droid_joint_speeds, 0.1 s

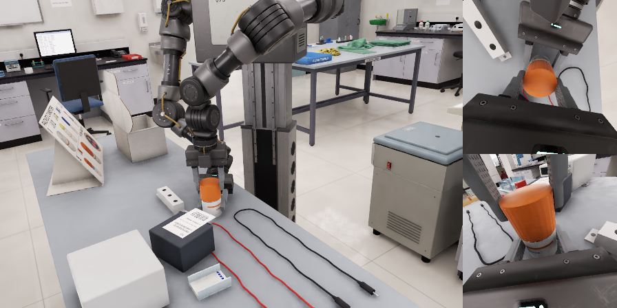R joints 20 7 -101 71 65 -25 -144, 457 17 29, 91 30 -27, 31 -95 0, 56. L joints 86 -6 -129 87 -52 -2 -156, 452 15 95, 0 0 -100, -35 94 0, 58. Torso joints 888. Base. Camera 1265 486 580, -83 -40 -38, -41 91 -6

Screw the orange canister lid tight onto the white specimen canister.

[0.00, 0.01, 0.00, 0.01, 0.01, 0.00, 0.00, 0.58, 0.00, -0.01, 0.00, 0.00, -0.01, 0.00, 0.01, 0.56, 0.000, 0.000, 0.000, 0.00]
